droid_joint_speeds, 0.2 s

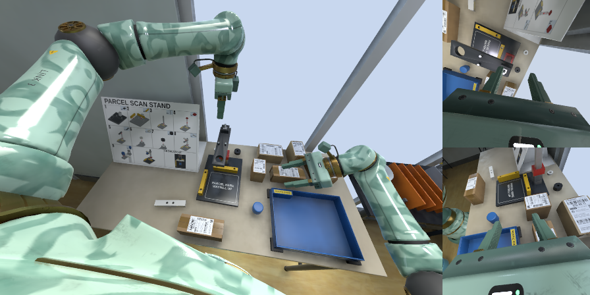R joints 40 24 -32 81 -124 107 -109, 468 -86 127, -21 79 -57, 97 25 -1, 65. L joints 108 33 -98 84 137 -116 23, 528 198 291, -3 9 -100, 92 39 1, 54. Torso joints 362. Base. Head 22 49. Camera 129 30 595, 60 25 -76, 38 -92 0

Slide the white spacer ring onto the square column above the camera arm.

[0.00, 0.00, 0.00, 0.00, 0.00, 0.00, 0.00, 0.41, 0.04, 0.02, -0.08, -0.11, 0.01, 0.18, 0.47, 0.51, 0.000, 0.000, 0.000, 0.00, 0.00, 0.00]
